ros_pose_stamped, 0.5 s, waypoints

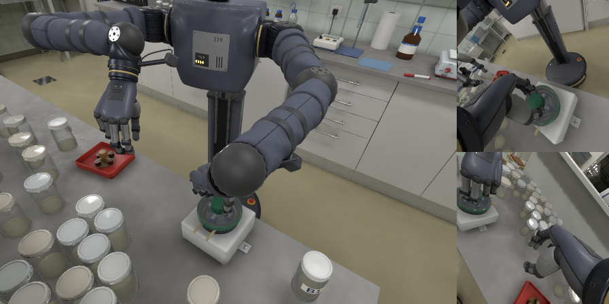R 531 -53 168, 0 0 -100, 99 17 0, 35, tips 15 21 124, 24 72 125, 6 72 125, -10 41 66, -21 39 59. L 589 178 107, 0 -1 -100, 81 59 -1, 29, tips 22 -23 124, 24 -68 125, 6 -66 125, -10 -42 56, -22 -41 51. Base. Camera 931 272 535, -76 -18 -63, -27 96 5
right_pose: {position: {x: 0.5314, y: -0.0530, z: 0.1677}, orientation: {x: -0.644, y: -0.765, z: 0.001, w: 0.001}}
right_gripper: {position: 0.0355}
right_thumb: {thumb_x: 0.0145, thumb_y: 0.0215, thumb_z: 0.1239}
right_index: {index_x: 0.0235, index_y: 0.0716, index_z: 0.1249}
right_middle: {middle_x: 0.0065, middle_y: 0.0723, middle_z: 0.1249}
right_ring: {ring_x: -0.0098, ring_y: 0.0406, ring_z: 0.0657}
right_little: {little_x: -0.0214, little_y: 0.0387, little_z: 0.0593}
left_pose: {position: {x: 0.5892, y: 0.1785, z: 0.1067}, orientation: {x: 0.455, y: 0.891, z: -0.004, w: 0.002}}
left_gripper: {position: 0.0290}
left_thumb: {thumb_x: 0.0220, thumb_y: -0.0234, thumb_z: 0.1243}
left_index: {index_x: 0.0245, index_y: -0.0683, index_z: 0.1253}
left_middle: {middle_x: 0.0057, middle_y: -0.0664, middle_z: 0.1245}
left_ring: {ring_x: -0.0099, ring_y: -0.0424, ring_z: 0.0560}
left_little: {little_x: -0.0217, little_y: -0.0415, little_z: 0.0512}
base: {forward: 0.0000, left: 0.0000, turn_left: 0.000}

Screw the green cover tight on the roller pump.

right_pose: {position: {x: 0.5304, y: -0.0516, z: 0.1685}, orientation: {x: -0.642, y: -0.767, z: -0.001, w: -0.001}}
right_gripper: {position: 0.0353}
right_thumb: {thumb_x: 0.0147, thumb_y: 0.0208, thumb_z: 0.1239}
right_index: {index_x: 0.0235, index_y: 0.0711, index_z: 0.1249}
right_middle: {middle_x: 0.0065, middle_y: 0.0721, middle_z: 0.1249}
right_little: {little_x: -0.0212, little_y: 0.0386, little_z: 0.0592}
left_pose: {position: {x: 0.5887, y: 0.1808, z: 0.1074}, orientation: {x: 0.577, y: 0.817, z: -0.001, w: 0.001}}
left_gripper: {position: 0.0144}
left_thumb: {thumb_x: 0.0175, thumb_y: -0.0682, thumb_z: 0.1032}
left_index: {index_x: 0.0209, index_y: -0.0442, index_z: 0.1162}
left_middle: {middle_x: 0.0060, middle_y: -0.0482, middle_z: 0.1165}
left_ring: {ring_x: -0.0102, ring_y: -0.0417, ring_z: 0.0565}
left_little: {little_x: -0.0209, little_y: -0.0406, little_z: 0.0520}
